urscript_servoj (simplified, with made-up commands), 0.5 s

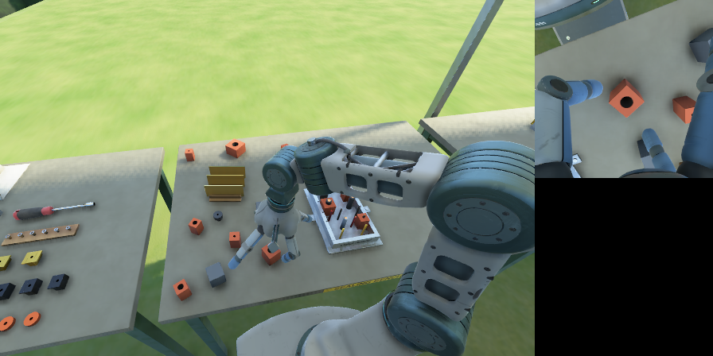R joints 78 -116 5 115 -9 58 21, 334 67 75, -3 8 -100, 91 42 0, 81, tips 0 -50 158, 124 0 138, 0 50 157, -124 0 138. Torso joints 529. Base. Camera 19 147 653, 69 -14 -71, -20 -98 0
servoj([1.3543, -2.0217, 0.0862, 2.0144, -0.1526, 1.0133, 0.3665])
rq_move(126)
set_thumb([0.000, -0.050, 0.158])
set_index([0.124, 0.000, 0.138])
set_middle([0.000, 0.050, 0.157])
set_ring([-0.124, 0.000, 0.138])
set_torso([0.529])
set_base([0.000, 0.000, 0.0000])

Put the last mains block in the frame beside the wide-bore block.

servoj([1.3503, -2.0263, 0.1355, 2.0654, -0.1307, 0.9126, 0.3570])
rq_move(198)
set_thumb([0.000, -0.026, 0.158])
set_index([0.123, 0.000, 0.139])
set_middle([0.000, 0.027, 0.157])
set_base([0.000, 0.000, -0.0002])
